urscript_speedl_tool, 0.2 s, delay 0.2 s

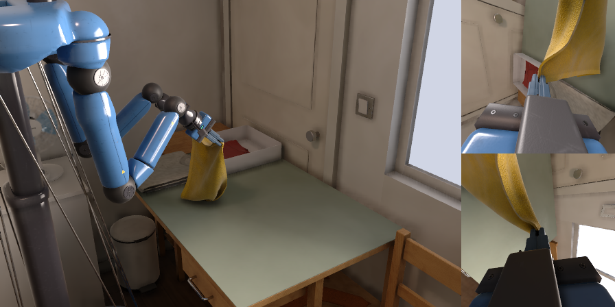R -56 619 1498, 61 70 37, 60 -71 36, 5. L -159 619 1671, 61 70 37, -60 71 -36, 3. Base. Camera 949, -1 41 91, 100 2 0

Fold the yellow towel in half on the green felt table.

speedl(in_tool([-0.020, 0.093, -0.071, -0.22, -0.01, -0.03]), a=5) # right
rq_move(248) # right
speedl(in_tool([0.005, -0.089, -0.071, 0.22, 0.00, 0.01]), a=5) # left
rq_move(251) # left
set_base([0.000, 0.000, 0.00])
